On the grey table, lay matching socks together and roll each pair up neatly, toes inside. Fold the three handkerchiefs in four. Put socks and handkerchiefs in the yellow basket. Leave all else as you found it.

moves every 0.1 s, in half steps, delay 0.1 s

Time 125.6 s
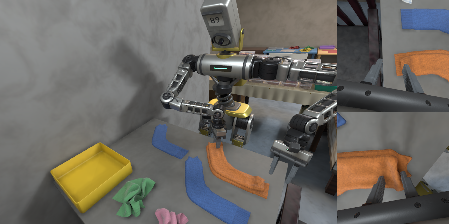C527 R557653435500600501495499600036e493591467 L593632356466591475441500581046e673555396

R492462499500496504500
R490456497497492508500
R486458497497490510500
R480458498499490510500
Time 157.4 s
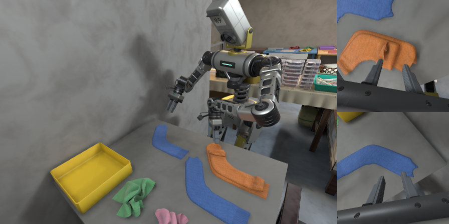C527 R492623495451582470447500585036e532610576 L554643430498590456505544590044e587581390

L499500506486500501500e468494519
hold
L500502500498500500500
hold
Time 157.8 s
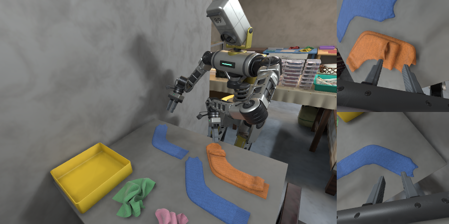C527 R492623495452582470447500585036e532609576 L554644431497584446505554584044e580580395

hold
L502500504504500500496e498490496
L501500506510502499500e501484492
L503502512518502498496e505478486
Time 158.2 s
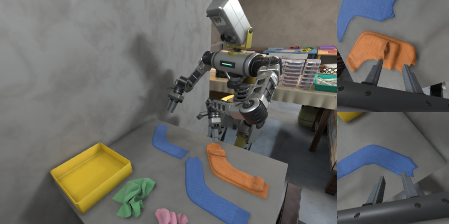C527 R492623495452582470447500585036e532609576 L554644431497584446505554584040e580580395

L504504517524500498500e516482479
L502508516526500499497e524490478
L503510514528502499500
L503512510528502499500
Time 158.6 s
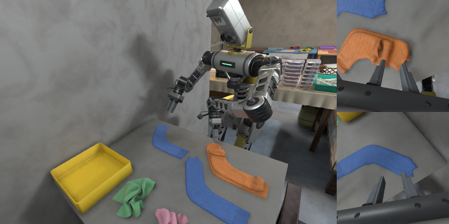C527 R492623495452582470447500585036e532609576 L555645434497591458506542591033e583576391

L501514508528500499500e545504476
L499518506526500499500e542508482
L500522502522500498500
L500528498520500498500
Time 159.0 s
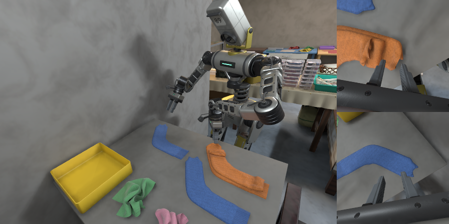C527 R492623495452582470447500585036e532609576 L555648436498598480507520598033e591577387

L502534498516500500500
L500530498510500499500
L500522498506500499500
L500510498504500500500
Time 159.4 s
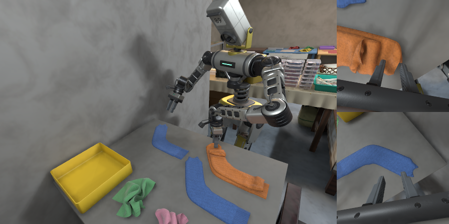C527 R492623495451582470447500585036e532609576 L555654436499600492507508599033e597578385

hold
hold
hold
hold
L500502500
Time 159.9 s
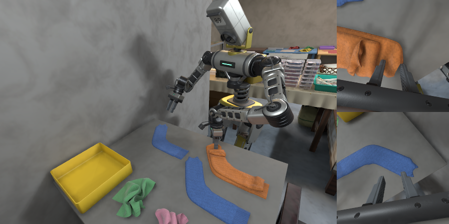C527 R492623495452582470447500585036e532609576 L555656436499600493507507600033e598579385

L500504500
L500504500
L500504500
L500504500
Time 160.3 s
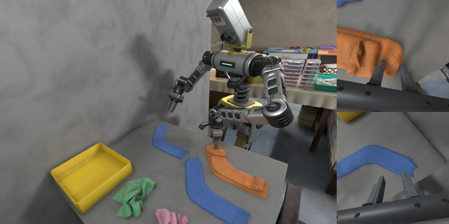C527 R492623495452582470447500585036e532609576 L555656436499600493507507600033e598579385

hold
L500504500
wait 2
L500504500500500500497
L500502498
L501502494500500500497
L501502492498500498497
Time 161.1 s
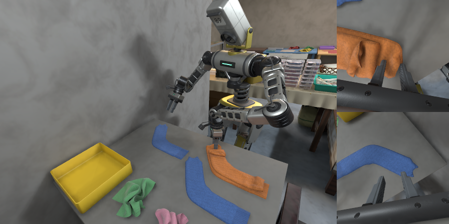C527 R492623495452582470447500585036e532609576 L555656436499600494507506600030e598579385

L499502494498500498497
L498502496500500500497
L499502494500500500497
L501502494500500500497
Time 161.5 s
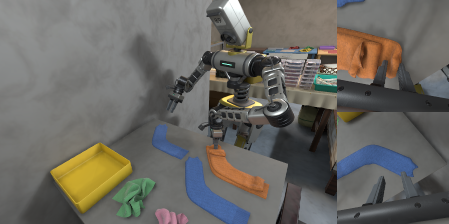C527 R492623495452582470447500585036e532609576 L555656435499600494508506600023e598579385

L501502494498500500497
L501502494498500500497
L501502494500500500497
L500502496500500500497
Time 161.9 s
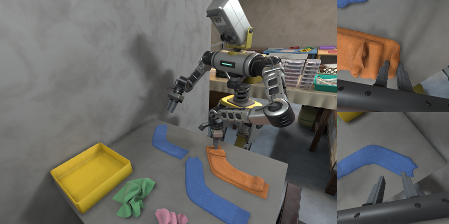C527 R492623495452582470447500585036e532609576 L555656434499600493508507599017e599578384

L500502498500498500497
L500502500500498500497
L500502500500500500497
L500502500500500500497
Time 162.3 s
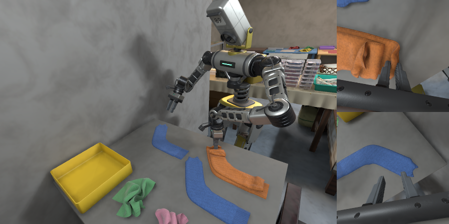C527 R492623495452582470447500585036e532609576 L555656433499600493507507600011e599578384

L500502500500500500497
hold
L500502500500500500497
hold
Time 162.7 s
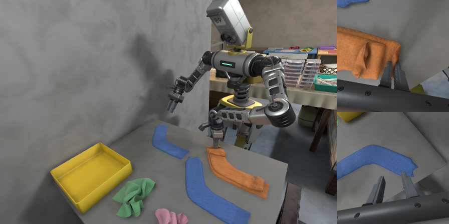C527 R492623495452582470447500585036e532609576 L555656433499600493507507600004e599578384

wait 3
L500500500500500500507
L500496500504500500500
L498490498510500499500
L499480494518502498500
L497472490524502496500
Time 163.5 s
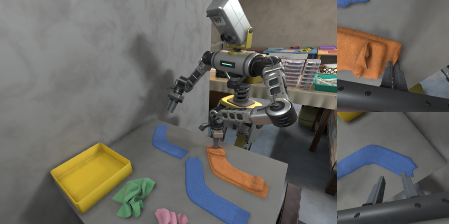C527 R492623495452582470447500585036e532609576 L555655433499600497507503600004e601577383

L497472486528500497500
L496476483530500497500
L496480481530500499500
L496482478530500499500
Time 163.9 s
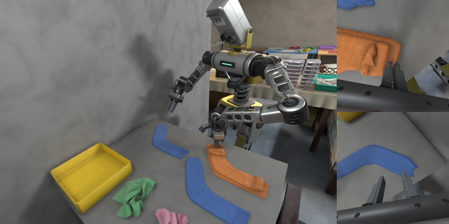C527 R492623495452582470447500585036e532609576 L555650430502599516508483598004e608573380

L497484474530500497500
L497486470530500497500
L495492469530500499500
L497496472530500499500
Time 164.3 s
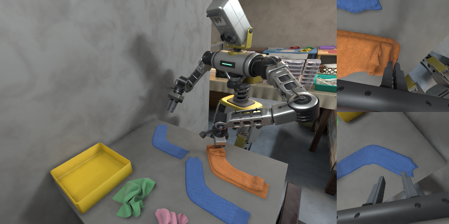C527 R492623495452582470447500585036e532609576 L554647425503593535507464593004e615571378

L497502472528500497500
L497506470528500497500
L499512470528500499500
L499514472528500499500
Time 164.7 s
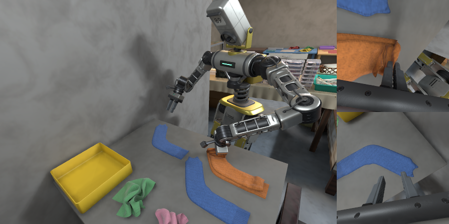C527 R492623495452582470447500585036e532609576 L553646418505582557506442582004e616573379

L500512480522500498500
L499508488514500499500
L499504494
hold
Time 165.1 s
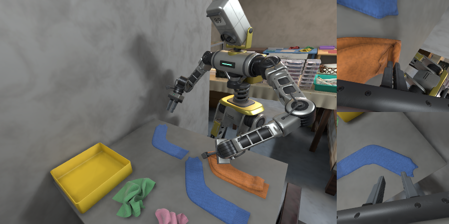C527 R492623495452582470447500585036e532609576 L553649413505571570505430571004e614577380

L500500500
hold
hold
L500504496502500500500
L501508492504500498500
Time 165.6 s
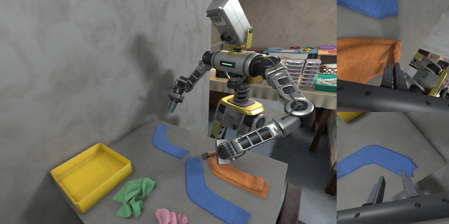C527 R492623495452582470447500585036e532609576 L553649413505571570505429571004e614577380

L501508492506500499500
L501506492
L501504494502500500500
hold
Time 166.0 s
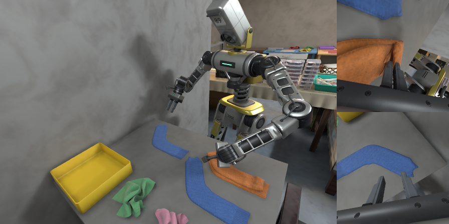C527 R492623495452582470447500585036e532609576 L553650411505569573505427568004e613578381

hold
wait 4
L500498500500500500512
L500494500
L500486498
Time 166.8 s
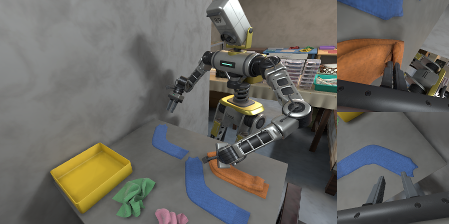C527 R492623495452582470447500585036e532609576 L553650411505568573505427568004e613578381

L498482496
L499482490
L499482486
L500484480
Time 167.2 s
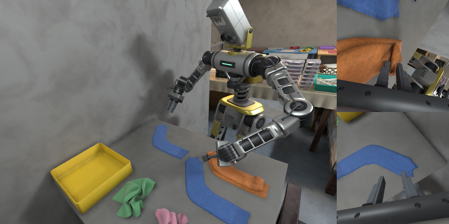C527 R492623495452582470447500585036e532609576 L553647410505568573505427568016e614577380

L498486480e494486495
L498490482e494490497
L499494488
hold
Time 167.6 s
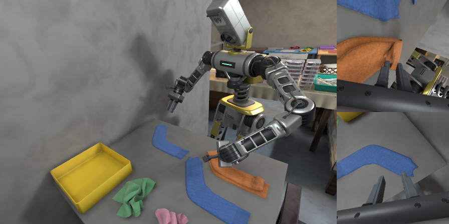C527 R492623495452582470447500585036e532609576 L552644406505568573505427568016e613575380

hold
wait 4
L500498500496500500530
L500496502490500501500
L500494504482500502500
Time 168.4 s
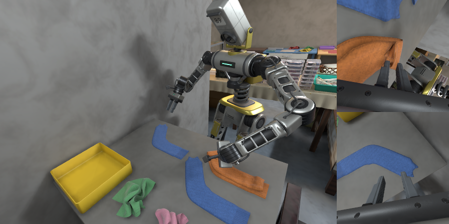C527 R492623495452582470447500585036e532609576 L553644406505569572505428569018e613575380

L499492508476500502500
L499490508472500501500
L501492508470500501500
L499492510470500503500
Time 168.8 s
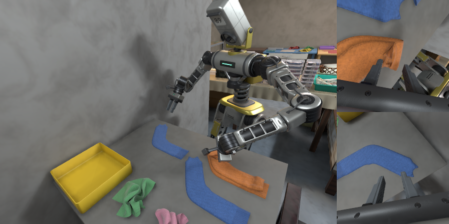C527 R492623495452582470447500585036e532609576 L552642407505580560506440580046e617571378

L499494510470500503500
L501496510470500501500
L501496510472500501500
L501496510472500503500
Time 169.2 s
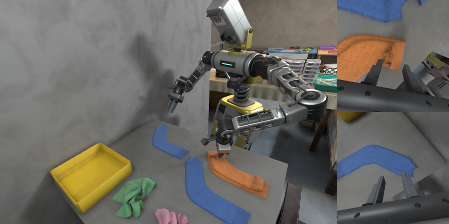C527 R492623495452582470447500585036e532609576 L553641409503592540507460592046e618567377

L501498510470500503500
L501498510470500501500
L501498512472500501500e478490500
L501500512472500501500e474494501
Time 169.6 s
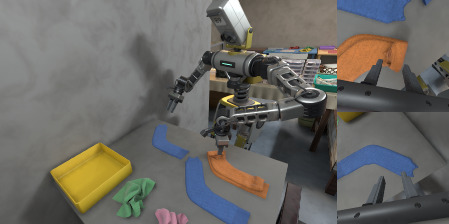C527 R492623495452582470447500585036e532609576 L553640411502598518507482598046e617566377

L501502512470500501500
L503502512470500501500
L501502512472500503500
L501504514472500503500
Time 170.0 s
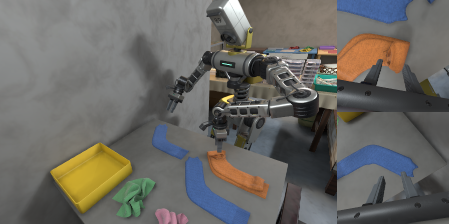C527 R492623495452582470447500585036e532609576 L553640414500600496507504600046e611566378

L501504514470500501500
L501504514470500501500
L501506514470500501500
L503508514470500501500
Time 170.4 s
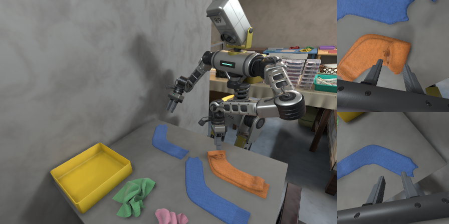C527 R492623495452582470447500585036e532609576 L553641417499597474507526596046e602569380

L503506514472500503500
L501504510480500502500
L499504506488500501500
L500502502
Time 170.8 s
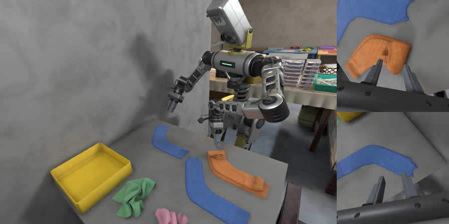C527 R492623495452582470447500585036e532609576 L553642419497590456506544589046e592573385

L500500502498500500500
hold
hold
L502506500502502500508
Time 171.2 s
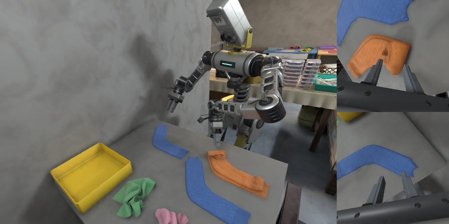C527 R492623495452582470447500585036e532609576 L553643420497588453506547588046e590574386

L504512500
L504524500504500498500
L502532500506500499500
L502536496506500501500
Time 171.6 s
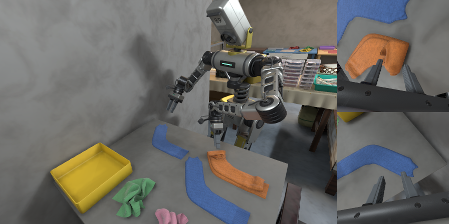C527 R492623495452582470447500585036e532609576 L554645420497589455507545589046e591575386

L503534494504500500500e506504499
L501524492
L499514494
hold
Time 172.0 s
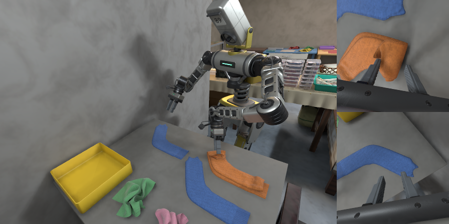C527 R492623495451582470447500585036e532609576 L554652419497590457507543590054e593576386

hold
L500500500
hold
L500500500502500500497
hold
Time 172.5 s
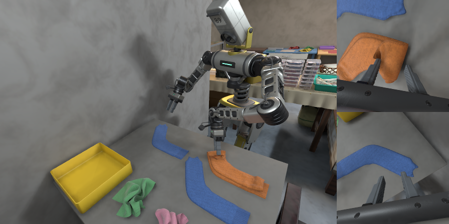C527 R492623495452582470447500585036e532609576 L554653418497591458507543590054e593577386

L500502500500500500497
hold
L500500500500500500497
hold
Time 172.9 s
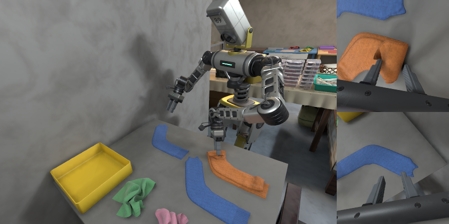C527 R492623495452582470447500585036e532609576 L554653418497591458507542590045e593577386

L500500500500500500497
hold
L500500500500500500497
hold
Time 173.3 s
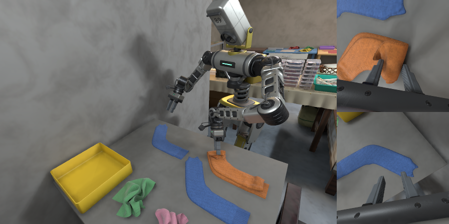C527 R492623495452582470447500585036e532609576 L554653418497591458507542590039e593577386

L500500500500500500497
hold
L500500500500500500497
hold
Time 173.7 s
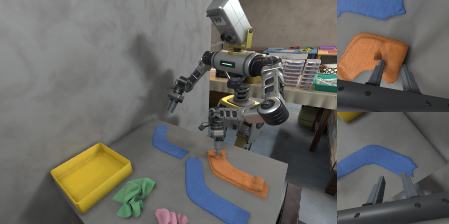C527 R492623495452582470447500585036e532609576 L554653418497591458507542590033e593577386

L500500500500500500497
hold
L500500500500500500497
hold
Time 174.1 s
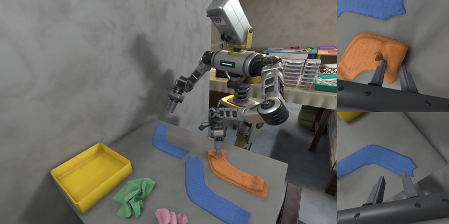C527 R492623495452582470447500585036e532609576 L554653418497591458507542590027e593577386

L500500500500500500497
hold
L500500500500500500497
hold
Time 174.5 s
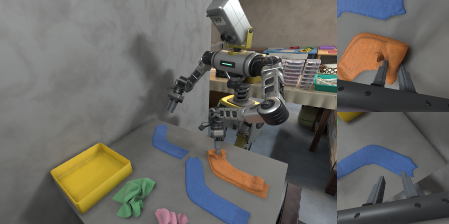C527 R492623495452582470447500585036e532609576 L554653418497591458507542590021e593577386

L500500500500500500497
hold
L500500500500500500497
hold
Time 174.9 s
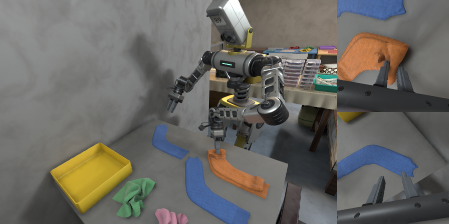C527 R492623495452582470447500585036e532609576 L554653418497591458507542590015e593577386

L500500500500500500497
hold
L500500500500500500497
hold
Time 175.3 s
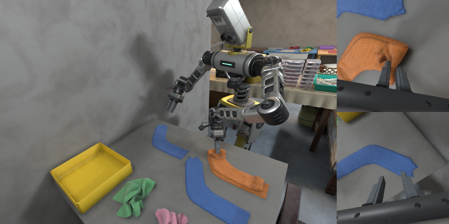C527 R492623495452582470447500585036e532609576 L554653418497591458507542590010e593577386

L500500500500500500497
hold
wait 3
L500498500504500500500
L500496500508500499505
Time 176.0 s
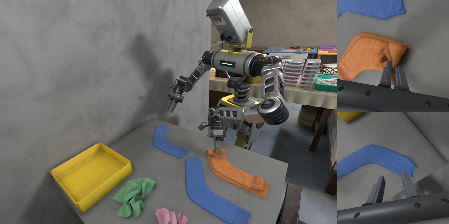C527 R492623495452582470447500585036e532609576 L554653418497591458507542590007e593577386

L500494496516498498500
L498492496524498498497
L499490494528498499500
L499490494528498499497
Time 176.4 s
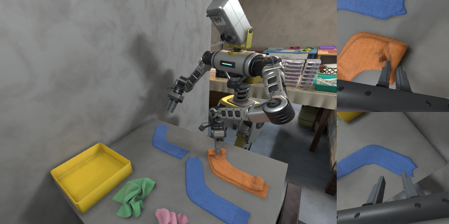C527 R492623495452582470447500585036e532609576 L554652418498595469506531595010e598574383

L499490494528498499500
L499492494528498499500
L499494492528498499500
L499494492528498499500
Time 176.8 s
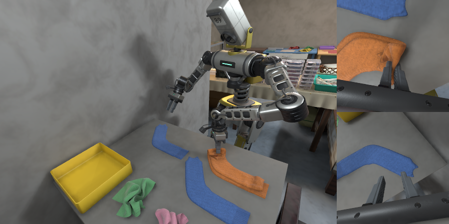C527 R492623495452582470447500585036e532609576 L554650417500599489505511599007e606570380

L501496492528496499500
L499496492528494501505
L499496490528494501500
L499496488526496501500
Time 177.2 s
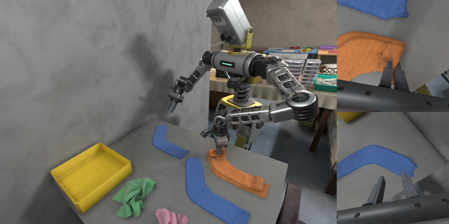C527 R492623495452582470447500585036e532609576 L554649415500599510502490599010e613568378

L499498488526496499497
L497498488528494499500
L499500488528494501497
L499498488526494501500
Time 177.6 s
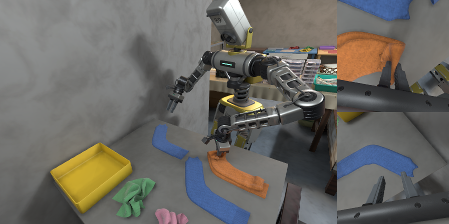C527 R492623495452582470447500585036e532609576 L553648412500595530499470595009e618568377

L499500488526494501500
L497500488528494503500
L499502488528494503500
L499504488528494503500
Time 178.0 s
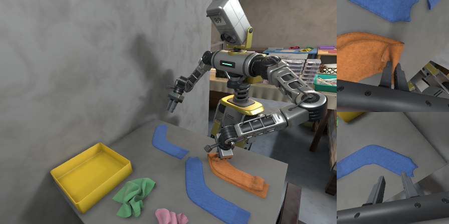C527 R492623495452582470447500585036e532609576 L553648410497587549495451587007e620570378

L499508490528496503505
L499508490528496503500
L499508490528494503497e487516505
L499510490526494503500
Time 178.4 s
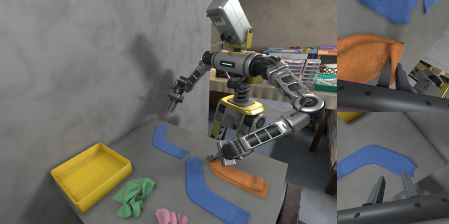C527 R492623495452582470447500585036e532609576 L553649407493577564494436577012e620574379

L499508492518496502497
L500506496512498499500
hold
hold
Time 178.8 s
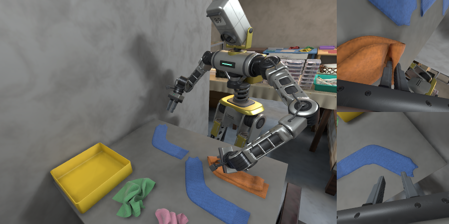C527 R492623495452582470447500585036e532609576 L552651405490565575492424565007e617577380

hold
hold
L502496500500500500512
L502492498
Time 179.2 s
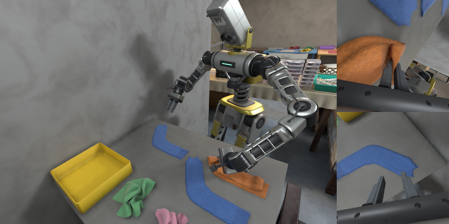C527 R492623495452582470447500585036e532609576 L553651405490564576492423564010e617577380

L500488496
L501484494
L501480490
L502482484
